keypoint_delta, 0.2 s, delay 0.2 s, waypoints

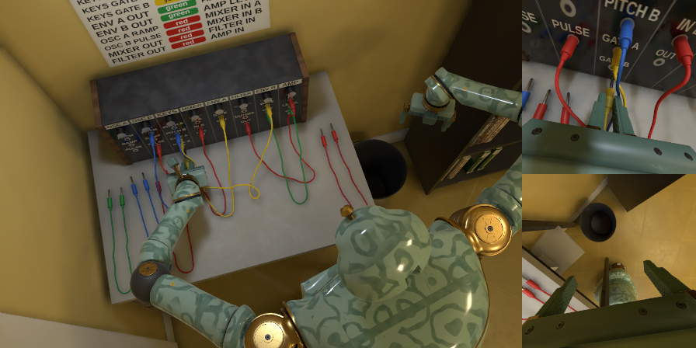R 403 1302 654, 1 100 0, 97 -1 -24, 110. L -304 1372 564, -17 65 74, 97 -1 23, 12. Base. Camera 2227, -5 93 36, 100 6 0

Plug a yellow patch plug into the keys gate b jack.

R500500499499499500500500503 L495500511488501498512500504 B500500500
